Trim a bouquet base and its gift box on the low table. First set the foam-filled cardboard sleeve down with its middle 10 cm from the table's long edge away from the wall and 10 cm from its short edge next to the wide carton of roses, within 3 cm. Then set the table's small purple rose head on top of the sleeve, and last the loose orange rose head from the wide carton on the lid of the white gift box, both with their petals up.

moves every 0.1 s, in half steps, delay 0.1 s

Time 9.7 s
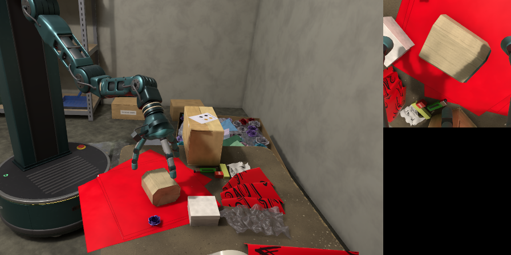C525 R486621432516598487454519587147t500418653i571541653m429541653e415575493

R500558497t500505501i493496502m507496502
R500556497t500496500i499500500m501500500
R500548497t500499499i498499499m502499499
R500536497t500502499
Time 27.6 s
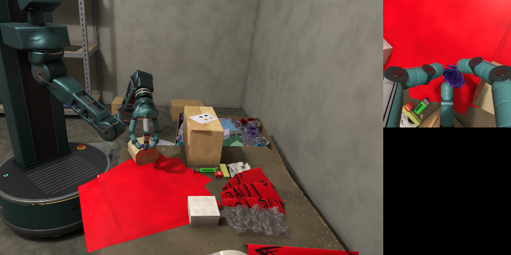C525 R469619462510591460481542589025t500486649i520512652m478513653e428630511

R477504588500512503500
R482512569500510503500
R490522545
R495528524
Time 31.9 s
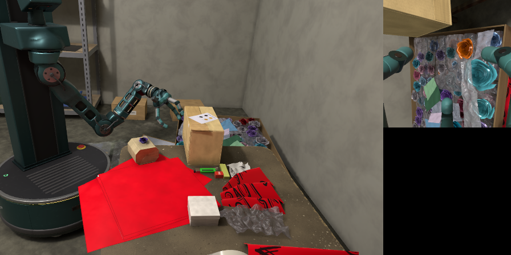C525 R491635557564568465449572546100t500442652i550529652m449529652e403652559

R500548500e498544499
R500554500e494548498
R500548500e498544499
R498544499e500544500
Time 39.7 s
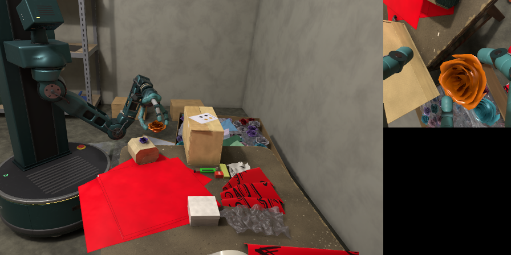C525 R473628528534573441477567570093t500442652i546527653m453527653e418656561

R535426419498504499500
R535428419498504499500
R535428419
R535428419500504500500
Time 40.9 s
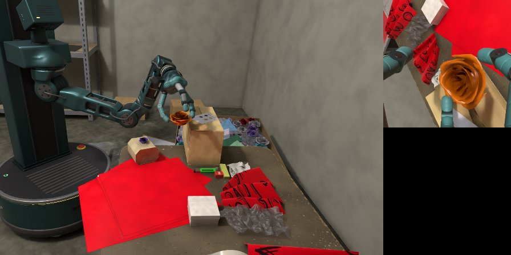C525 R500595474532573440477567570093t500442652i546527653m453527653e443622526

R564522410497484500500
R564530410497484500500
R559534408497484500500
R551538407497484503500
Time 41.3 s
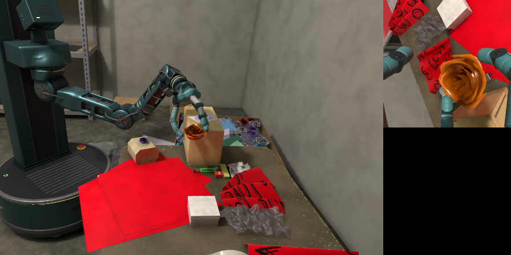C525 R513600455536573442468568566093t500442652i546527653m453527653e442617513

R540542402497484503500
R530546401496484502500
R518552399497484500500
R507552400497486500500
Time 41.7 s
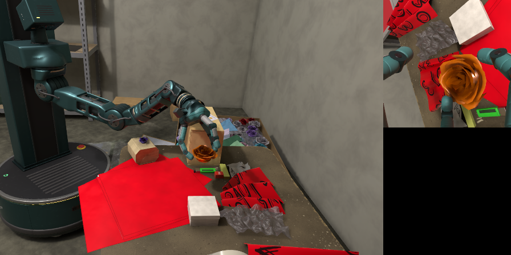C525 R520608434540573445460568561093t500442652i546527653m453527653e439613501

R496552401499486502500
R492552408497486503500
R490544423496488502500
R493534444497490500500
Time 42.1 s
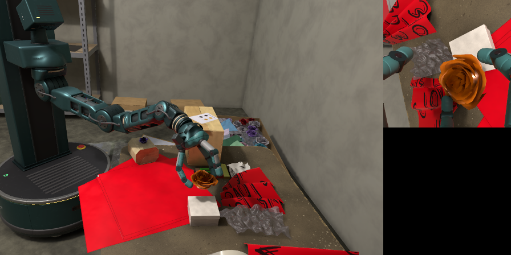C525 R519618414544573448453568556093t500442652i546527653m453527653e433610489

R496520470
R499508489
hold
hold
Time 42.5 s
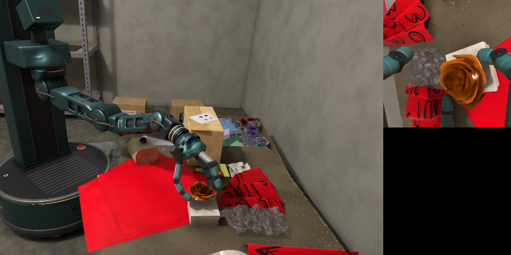C525 R518622409545573449451568554093t500442652i546527653m453527653e431607485

R500512500
R500526500
R500532500
R500528500
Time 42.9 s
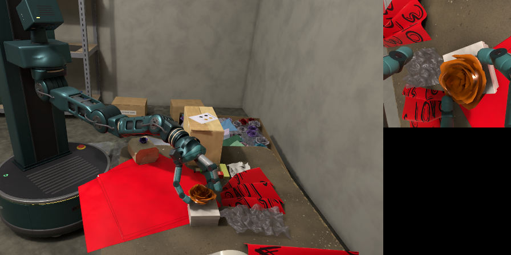C525 R518625409546573449451568554093t500442652i546527653m453527653e431609485

R500516500
R500506500
hold
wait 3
R500502500
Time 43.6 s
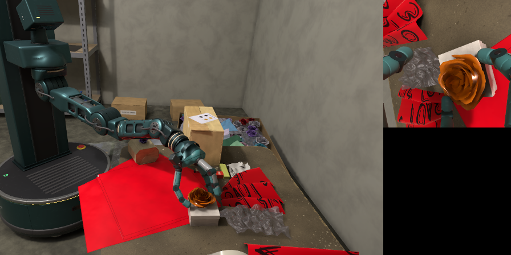C525 R518628409546573449451568554093t500442652i546526653m454527653e430611485

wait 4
Ri500500501m499500500
Rt500499500i501501500
Rt500498500i502501500m498501500
Rt500497500i502501500m497501500
Rt500496500i503502500m497502500
Rt500498500i504502500m496502500
Rt500501500i504502499
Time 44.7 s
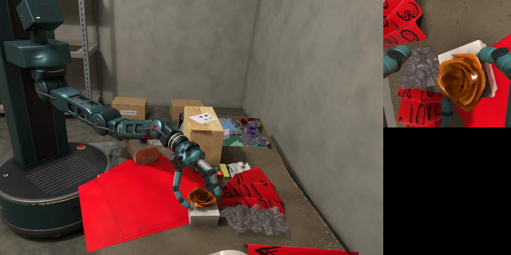C525 R518628409545573449451568554100t500439652i549528653m451528653e430611485

Rt500501500
hold
R499490502
R496474505
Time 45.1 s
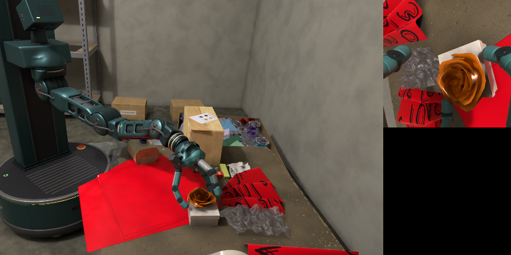C525 R518628409545573449451568554103t500439652i552530653m449530653e430611485

R493450508
R491432511
R490422512
R490426512
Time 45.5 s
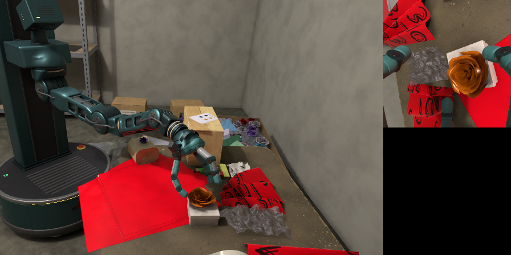C525 R517617410546573449451569554103t500439652i552530652m449530653e431610485

R492446509
R497474503
hold
hold
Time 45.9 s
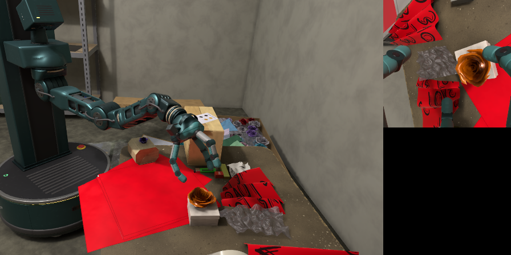C525 R516608412546573449451568554103t500439652i552530652m449530653e431606485

hold
hold
hold
R498498499
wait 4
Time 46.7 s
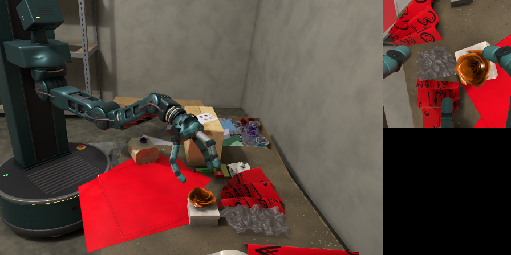C525 R516608412546573449451568554103t500439652i552530652m449530653e431605485

hold
hold
hold
hold
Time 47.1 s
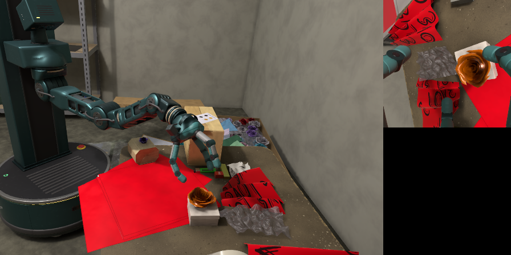C525 R516608412546573449451568554103t500439652i552530652m449530653e431605485

hold
hold
hold
hold
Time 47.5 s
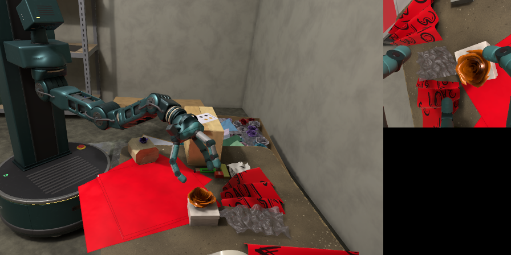C525 R516608412546573449451568554103t500439652i552530652m449530653e431605485

done
